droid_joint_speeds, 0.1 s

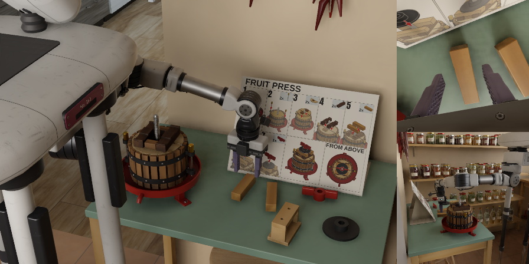R joints -11 93 103 98 89 76 101, 655 -314 61, 0 0 -100, -13 -99 0, 56. Torso joints 636. Base. Camera -825 -750 1113, 80 32 -51, 36 -93 -3

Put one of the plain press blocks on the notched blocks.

[0.05, -0.14, 0.14, -0.06, 0.15, -0.13, -0.02, 0.49, 0.001, 0.000, 0.000, 0.00]
